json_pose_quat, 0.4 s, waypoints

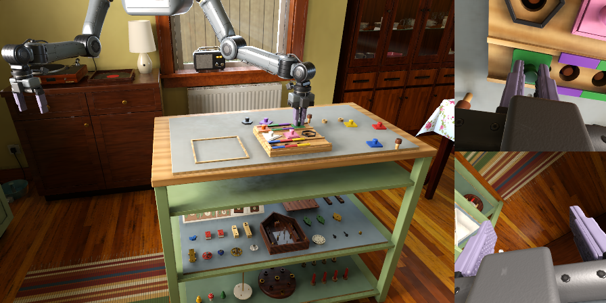R 596 -277 145, 0 0 -100, 0 -100 0, 94. L 268 739 62, 0 0 -100, 46 -89 0, 18. Base. Camera 1509 785 542, -86 -25 -45, -27 96 -1
{"right": {"position": [0.596, -0.277, 0.145], "rotation": [0.000, 1.000, 0.000, 0.000], "gripper": 0.094}, "left": {"position": [0.268, 0.739, 0.062], "rotation": [0.002, 0.971, 0.238, 0.001], "gripper": 0.018}, "base": [0.000, 0.000, 0.000]}

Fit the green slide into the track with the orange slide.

{"left": {"position": [0.269, 0.738, 0.063], "rotation": [0.001, 0.971, 0.238, 0.001], "gripper": 0.033}}
